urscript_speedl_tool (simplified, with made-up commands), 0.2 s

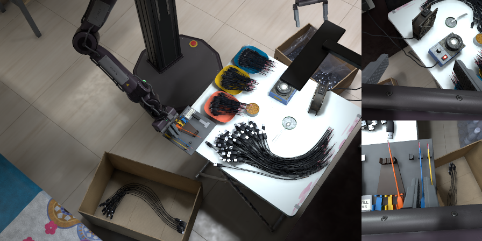R -140 1746 800, 43 84 -34, -62 0 -78, 8. L 451 1512 1199, 14 72 -68, -98 0 -20, 110. Base. Camera 1794, -6 89 44, 100 7 0

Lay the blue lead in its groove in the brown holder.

right: speedl(in_tool([0.000, 0.000, 0.000, 0.00, 0.00, 0.00]), a=5)
right: rq_move(234)
left: speedl(in_tool([0.000, 0.000, 0.000, 0.00, 0.00, 0.00]), a=5)
left: rq_move(0)
set_base([0.000, 0.000, 0.00])
